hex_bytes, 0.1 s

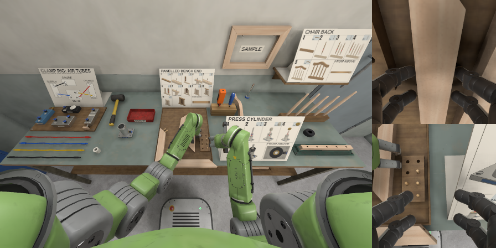R 181 621 321, 0 91 41, 100 0 -1, 53, tips 19 -34 146, 18 35 147, -18 35 147, -18 -34 146. L 41 751 451, 1 97 26, -100 -1 5, 49, tips 19 33 147, 18 -32 147, -18 -32 146, -18 32 147. Base. Head 0 54. Camera 779, 0 81 59, 100 0 0

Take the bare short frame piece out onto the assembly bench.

800800800800800800946800800800800800800800800800800800800800800800800800800AD98007CD7F38008347FF8008337F38007CD800800800800800800
